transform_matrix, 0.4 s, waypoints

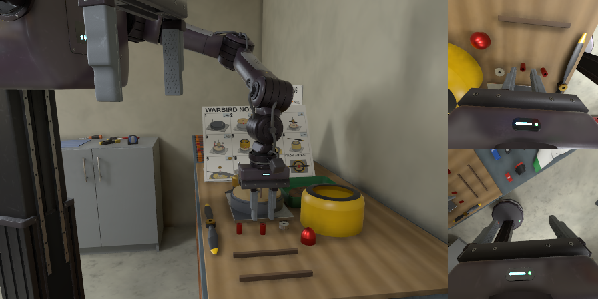R 420 -293 370, 0 0 -100, 0 -100 0, 110. L 470 112 64, 0 0 -100, -92 -40 0, 30. Base. Camera 592 -578 374, -29 93 -21, 95 30 -1
right matrix: 1.000 0.001 -0.002 0.420 0.001 -1.000 0.001 -0.293 -0.002 -0.001 -1.000 0.370; gripper: 0.110
left matrix: 0.403 -0.915 -0.001 0.470 -0.915 -0.403 0.003 0.112 -0.003 -0.001 -1.000 0.064; gripper: 0.030
base: 0.000 0.000 0.000

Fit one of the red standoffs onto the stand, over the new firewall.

right matrix: 1.000 0.001 -0.001 0.421 0.001 -1.000 0.001 -0.293 -0.001 -0.001 -1.000 0.370
left matrix: 0.399 -0.917 -0.004 0.470 -0.917 -0.399 -0.004 0.113 0.002 0.006 -1.000 0.029
